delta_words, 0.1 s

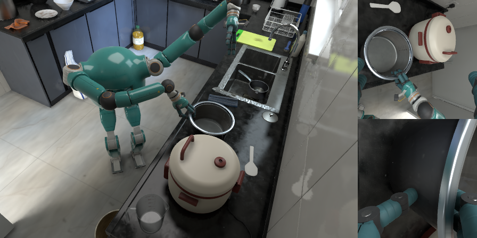R 138 944 934, 59 80 -14, 77 -60 -19, 2, tips 0 -8 145, 12 11 145, -12 12 145. L 296 573 1069, -5 69 -73, -38 -68 -62, 126, tips 0 75 145, 12 -74 147, -12 -74 147. Camera 1893, 6 72 70, 100 -8 0

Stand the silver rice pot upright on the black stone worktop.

R right 8 down 12 near 6 tipaway 0 close 2t500522489i500481489m500479488 L left 1 up 1 tipaway 0
